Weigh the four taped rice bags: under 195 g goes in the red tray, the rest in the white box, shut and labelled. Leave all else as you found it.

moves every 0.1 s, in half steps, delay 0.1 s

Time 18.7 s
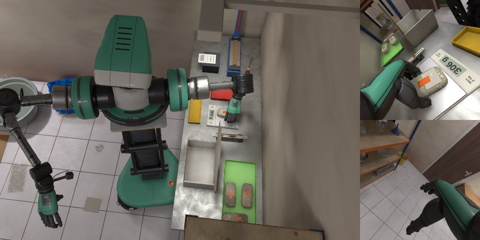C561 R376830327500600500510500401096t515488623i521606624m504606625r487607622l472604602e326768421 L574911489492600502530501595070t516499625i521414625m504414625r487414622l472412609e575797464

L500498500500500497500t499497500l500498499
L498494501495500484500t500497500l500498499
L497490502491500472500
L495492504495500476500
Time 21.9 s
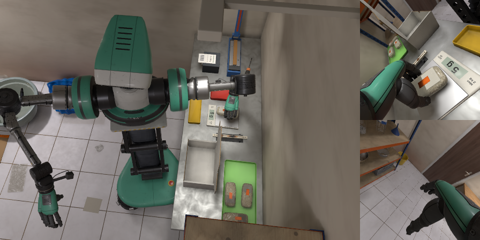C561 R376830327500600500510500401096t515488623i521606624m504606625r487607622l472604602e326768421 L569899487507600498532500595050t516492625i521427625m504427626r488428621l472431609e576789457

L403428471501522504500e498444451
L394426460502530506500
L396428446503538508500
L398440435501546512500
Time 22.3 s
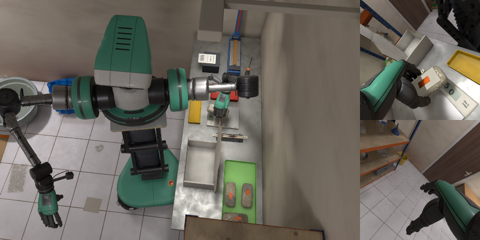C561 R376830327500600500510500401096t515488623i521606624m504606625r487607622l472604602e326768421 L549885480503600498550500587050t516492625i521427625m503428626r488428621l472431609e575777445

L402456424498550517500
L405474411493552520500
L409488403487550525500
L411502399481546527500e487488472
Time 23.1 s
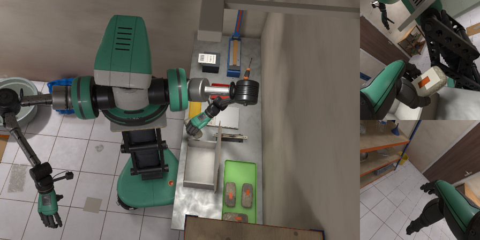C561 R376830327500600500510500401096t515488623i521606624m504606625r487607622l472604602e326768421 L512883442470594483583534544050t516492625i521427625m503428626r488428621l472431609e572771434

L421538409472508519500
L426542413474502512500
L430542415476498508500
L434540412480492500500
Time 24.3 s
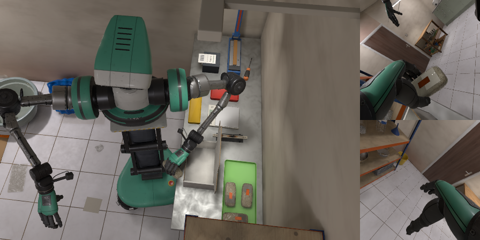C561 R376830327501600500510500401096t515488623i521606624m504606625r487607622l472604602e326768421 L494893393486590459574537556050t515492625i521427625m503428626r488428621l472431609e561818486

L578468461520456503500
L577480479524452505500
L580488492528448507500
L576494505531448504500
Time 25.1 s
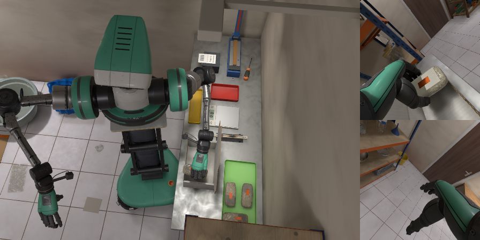C561 R376830327501600500510500401096t515488623i521606624m504606625r487607622l472604602e326768421 L526889394503600493519507598050t515492625i521427625m503428626r488428621l472431609e530832503

L524536525512484493500
L510556510506494495500
L504572502
L502580499
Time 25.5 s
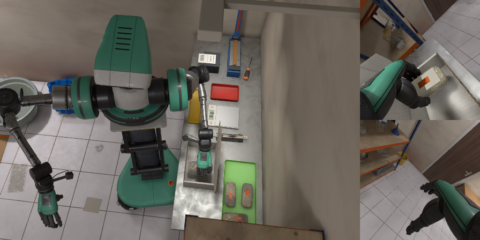C561 R376830327500600500510500401096t515488623i521606624m504606625r487607622l472604602e326768421 L530900398507600499512500599050t515492625i521427625m503428626r488428621l472431609e526835503

L500580500499498498500
L500572500
L498560501t500489500i501506499m501504499e488520487
L500532500t500496500i500502500m500501500r500501500e494512492
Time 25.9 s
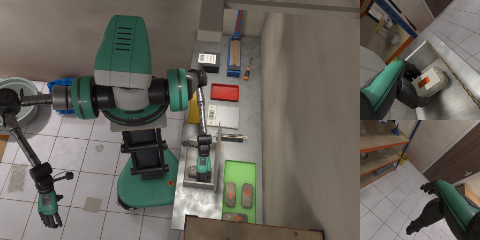C561 R376830327500600500510500401096t515488623i521606624m504606625r487607622l472604602e326768421 L530913398508600499511500599050t515492625i521427625m504428626r488428621l472431609e524839500

L500512500t500501500i500499500m500499500r500499500l500499500e496504498
Lt500501500i499499500m500499500r500498500l500498500
Lt500501500i500498500m500498500r500498500l500497500
Lt500501500i500498500m500498500r500497500l500497500
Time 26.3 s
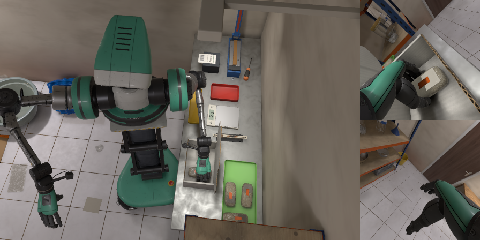C561 R376830327501600500510500401096t515488623i521606624m504606625r487607622l472604602e326768421 L530916398507600499511501599055t515495625i521425626m504425626r488426621l472429609e524839500

Lt500504500i500493500m500493500r500493500l500493500
Lt500504500i500489500m500489500r500489500l501490500
Lt500502500i500491500l501488500
Lt500498500i500496500r500495500
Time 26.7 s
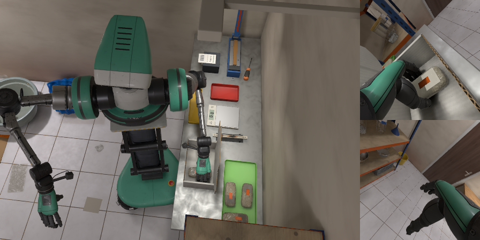C561 R376830327501600500510500401096t515488623i521606624m504606625r487607622l472604602e326768421 L530916398508600499511501599067t515499625i521416626m504417626r488417622l473420610e524839500

Lt500496500
Lt500495500l499497500
Lt500496500
Lt500497500
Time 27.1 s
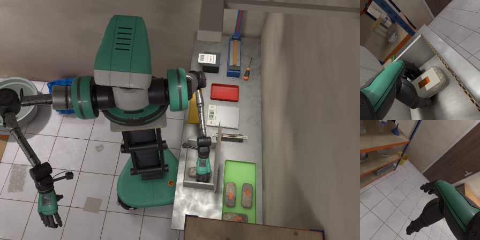C561 R376830327501600500510500401096t515488623i521606624m504606625r487607622l472604602e326768421 L530916398507600499511500599065t515495625i521414626m504414626r488414622l472412609e524839500

Lt500497500
Lt500497500l500499500
hold
Lt500497500l500499499
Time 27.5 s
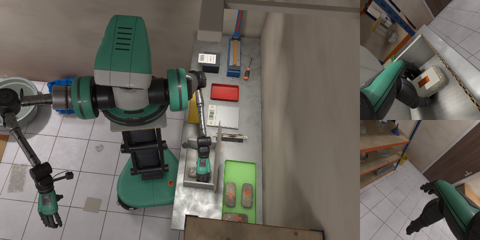C561 R376830327501600500510500401096t515488623i521606624m504606625r487607622l472604602e326768421 L530916398507600499511500599064t515493625i521414626m504414626r488414622l472411609e524839500

Ll500498499
hold
Lt500500499i500499500m500499500r500498500l500497499
L500484500t500501500
L500460500
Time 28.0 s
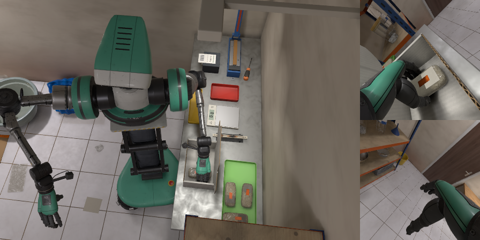C561 R376830327501600500510500401096t515488623i521606624m504606625r487607622l472604602e326768421 L530916398507600499511500599063t515492624i521414626m504414626r488413622l473413610e524839500

L498430501t500502500m500499499
L498408501500502500500
L497406500t500501500
L496418495500506500500
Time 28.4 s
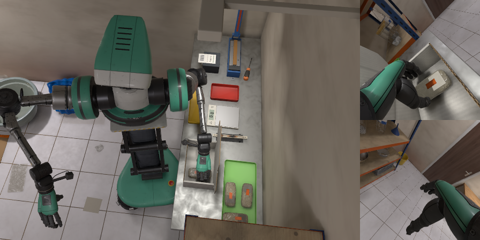C561 R376830327501600500510500401096t515488623i521606624m504606625r487607622l472604602e326768421 L530901398508600498512501599065t515494624i521413626m504413625r488412622l473412610e526835504

L486442481501516502500
L475458461502532499500e564508459
L471462449503546498500e586508435
L473454448505554496500e601498421
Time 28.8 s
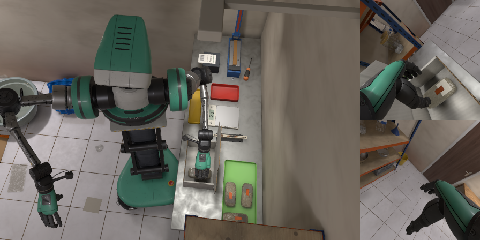C561 R376830328501600500510500401096t515488623i521606624m504606625r487607622l472604602e325768421 L526890393508600498526500597066t515494624i521413626m504412625r488412622l473412609e537835497

L481432452509558496500e610482404
L487414457515558494500
L500394460519550496500
L513382460524540499500
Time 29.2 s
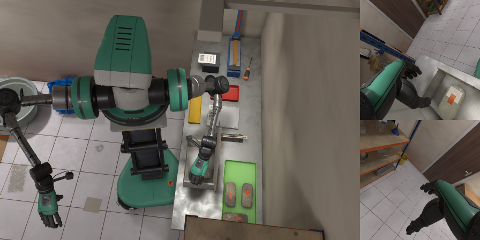C561 R376830327500600500510500401096t515488623i521606624m504606625r487607622l472604602e326768421 L523873382511599503564490576066t515494624i521413626m504412625r488412622l473412609e559829477

L524374459529520508500
L531372459534498515500
L533386460534476519500
L532406463533462517500
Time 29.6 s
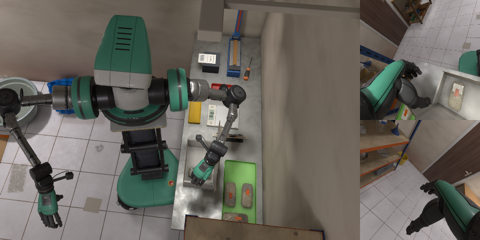C561 R376830327500600500510500401096t515488623i521606624m504606625r487607622l472604602e326768421 L528849375503597524567481571066t515494624i521413626m504412625r488412622l473412609e571816455

L531434464530450517500
L529454465529444515500
L529474465528440514500
L532488466527440509500
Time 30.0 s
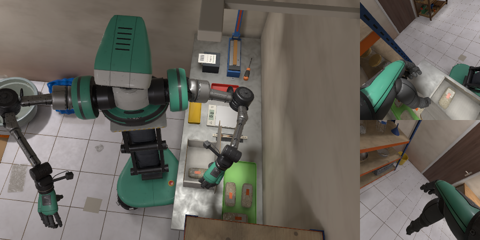C561 R376830327500600500510500401096t515488623i521606624m504606625r487607622l472604602e326768421 L532839369484591539545472585066t515494624i521413626m504412625r488412622l473412609e574807448

L536504465528440504500
L539514465528440501500
L540524467528440497500
L544532472526440491500
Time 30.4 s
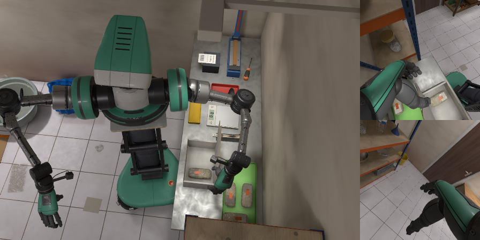C561 R376830327500600500510500401096t515488623i521606624m504606625r487607622l472604602e326768421 L539839363463581545509455589066t515494624i521413626m504412625r488412622l473412609e574807443

L547542477524440485500
L551548481521440481500
L558556487519440478500
L561562491518442474500
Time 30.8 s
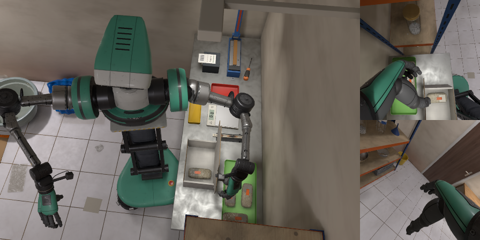C561 R376830327501600500510500401096t515488623i521606624m504606625r487607622l472604602e326768421 L548848358453578541469442576066t515494624i521413626m504412625r488412622l473412609e573809441

L566568495514444469500
L568572501509444466500
L575580506504446462500
L577586512499448458500
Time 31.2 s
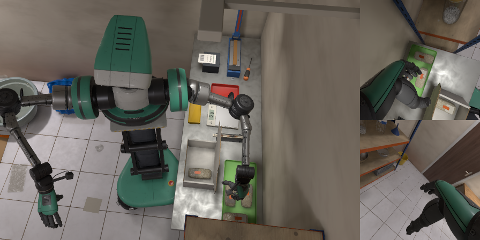C561 R376830327501600500510500401096t515488623i521606624m504606625r487607622l472604602e326768421 L562862357456585530432447551066t515494624i521413626m504412625r488412622l473412609e573810441

L580592517492452456500
L583596523485454456500
L582600528477460457500
L578598534474468459500
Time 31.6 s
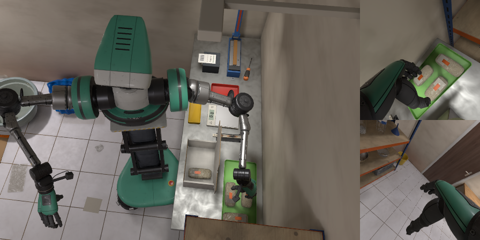C561 R376830327501600500510500401096t515488623i521606624m504606625r487607622l472604602e325768421 L579881360475596513407473526066t515494624i521413626m504412625r488412622l473412609e573811446

L563584533475478467500
L543564527478486474500
L523538517485492484500
hold
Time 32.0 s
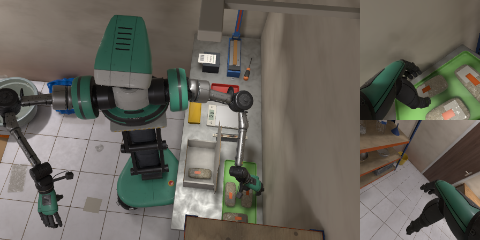C561 R376830327501600500510500401096t515488623i521606624m504606625r487607622l472604602e325768421 L591896366496600495401497514066t515494624i521413626m504412625r488412622l473412609e573812450

hold
hold
hold
L497524502
